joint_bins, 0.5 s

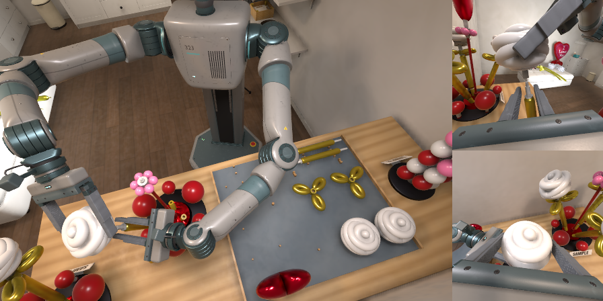R joints 102 41 -91 92 -96 57 -132, 795 -164 344, 58 36 -73, 22 -93 -29, 118. L joints 72 11 -65 56 132 -55 -55, 760 -148 258, -2 -97 -23, -95 -5 30, 34. Torso joints 682. Base. Camera 832 218 882, -51 -13 -85, -16 99 -6

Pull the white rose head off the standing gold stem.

132 136 130 131 133 133 124 223 129 139 128 139 126 130 137 67 128 128 128 128
